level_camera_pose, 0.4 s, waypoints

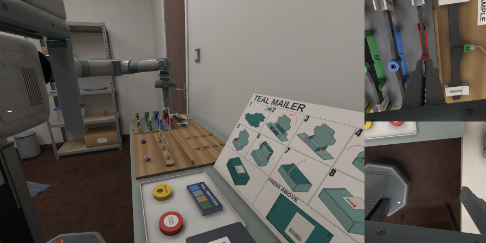R -166 75 188, 0 100 0, 6 0 -100, 128. L -111 226 1122, 0 100 0, 95 0 32, 3. Base. Camera 352, -1 29 96, 100 3 0
R458519297500600500506500400128 L472556530500600500595500532003 B500500500

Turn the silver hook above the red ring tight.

L472556530500600500595500530022
